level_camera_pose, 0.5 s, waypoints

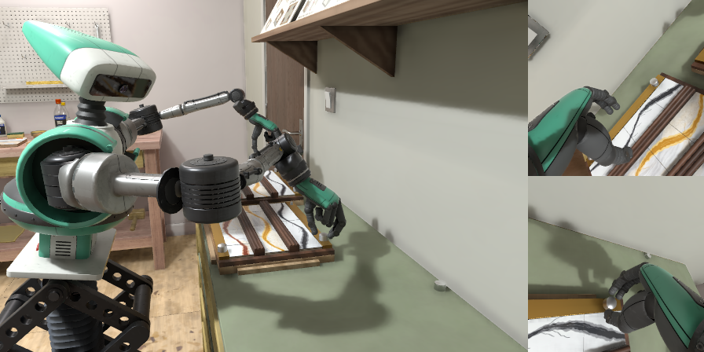R 134 382 946, -1 100 4, 95 3 -31, 24, tips 15 28 125, 24 67 126, 6 67 126, -10 43 58, -22 41 53. L 7 293 1474, 0 100 0, -99 0 11, 65, tips 15 -7 124, 24 -87 125, 6 -87 125, -10 -40 66, -21 -40 59. Base. Camera 463, 0 25 97, 100 2 0
R533596486499600504595503469024t500500500i500500500m500500500r500500500l500500500 L502573619500600500401500511065t500500500i500500500m500500500r500500500l500500500 B500500500

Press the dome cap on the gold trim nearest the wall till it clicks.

R533593486500600500595500469009t500507500i500493500m500493500r500498508l501498507 L502573619500600501400500510066t500499500l501500498
